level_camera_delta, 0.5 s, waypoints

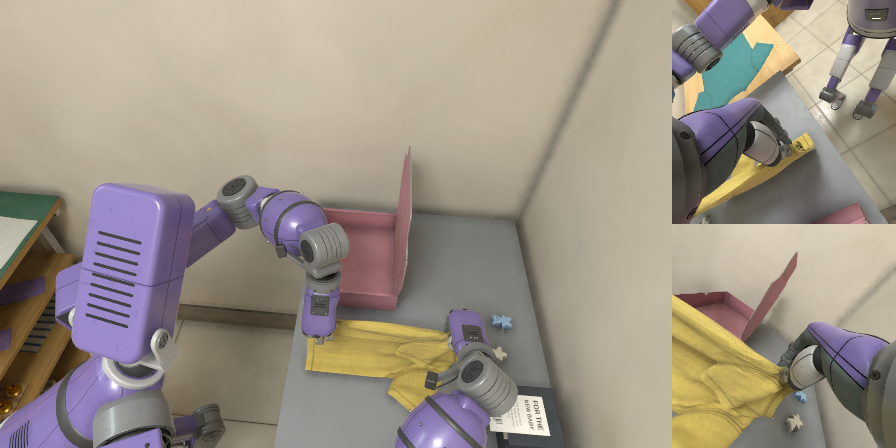R 242 842 455, 3 94 34, 9 -34 93, 0, tips 12 46 121, 20 58 125, 4 59 125, -12 53 122. L -32 842 482, 4 94 35, 9 -35 93, 0, tips 16 -44 122, 21 -58 126, 4 -55 124, -12 -51 121. Base. Camera 1002, 1 74 67, 100 -1 0

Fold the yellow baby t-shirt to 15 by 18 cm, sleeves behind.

R499504490501500500500t508531482i500477489m501489494r500500500 L499504491501500500500t505467480i499525489m501509496r500499501 B500500500
